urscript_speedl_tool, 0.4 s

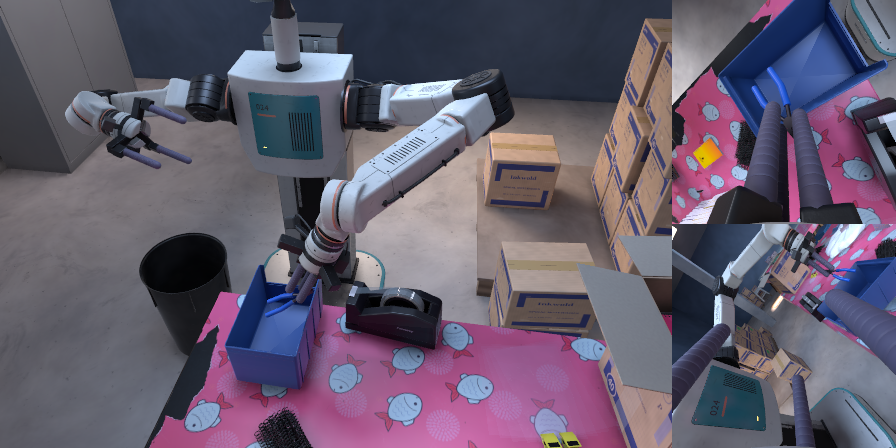R -388 622 1004, 89 17 -42, -43 3 -90, 116. L -110 782 709, -43 90 3, 52 22 83, 17. Camera 982, -3 65 76, 100 4 0

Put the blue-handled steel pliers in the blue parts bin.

speedl(in_tool([0.000, 0.000, -0.001, 0.00, 0.00, 0.00]), a=5) # right
rq_move(0) # right
speedl(in_tool([0.099, -0.012, 0.040, -0.15, -0.25, 0.01]), a=5) # left
rq_move(236) # left
